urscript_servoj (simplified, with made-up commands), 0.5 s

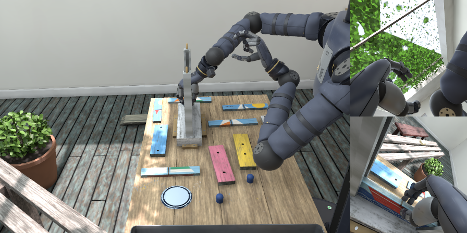R joints 87 25 -98 95 50 -63 70, 604 -30 116, 2 1 -100, 98 21 2, 13, tips 15 32 125, 25 60 126, 7 60 125, -10 43 56, -22 42 51. L joints 39 13 -80 133 -76 -75 49, 419 -42 360, 100 -3 0, 1 24 -97, 51, tips 15 -15 124, 24 -81 125, 6 -81 125, -10 -40 66, -21 -39 59. Torso joints 681. Base. Camera 328 1102 779, 24 -81 -53, -97 -25 -5
right: servoj([1.5112, 0.4422, -1.7129, 1.6515, 0.8751, -1.0950, 1.2166])
right: rq_move(221)
right: set_thumb([0.015, 0.032, 0.125])
right: set_index([0.025, 0.060, 0.126])
right: set_middle([0.007, 0.060, 0.125])
right: set_ring([-0.010, 0.043, 0.056])
right: set_little([-0.022, 0.042, 0.051])
left: servoj([0.6810, 0.2277, -1.3951, 2.3131, -1.3189, -1.3162, 0.8522])
left: rq_move(120)
left: set_thumb([0.015, -0.015, 0.124])
left: set_index([0.024, -0.081, 0.125])
left: set_middle([0.006, -0.081, 0.125])
left: set_ring([-0.010, -0.040, 0.066])
left: set_little([-0.021, -0.039, 0.059])
set_torso([0.681])
set_base([0.000, 0.000, 0.0000])

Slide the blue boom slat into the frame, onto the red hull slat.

right: servoj([1.6856, 0.4164, -1.5820, 1.5820, 1.1940, -1.3171, 1.1732])
right: rq_move(173)
right: set_thumb([0.015, 0.023, 0.125])
right: set_index([0.024, 0.069, 0.126])
right: set_middle([0.006, 0.070, 0.125])
right: set_ring([-0.010, 0.040, 0.063])
right: set_little([-0.021, 0.039, 0.058])
left: servoj([0.6792, 0.2218, -1.3916, 2.3078, -1.2893, -1.3169, 0.8338])
left: rq_move(109)
left: set_thumb([0.015, -0.012, 0.124])
left: set_index([0.024, -0.082, 0.125])
left: set_middle([0.006, -0.082, 0.125])
left: set_little([-0.021, -0.039, 0.060])
set_torso([0.684])
set_base([0.000, 0.000, 0.0005])
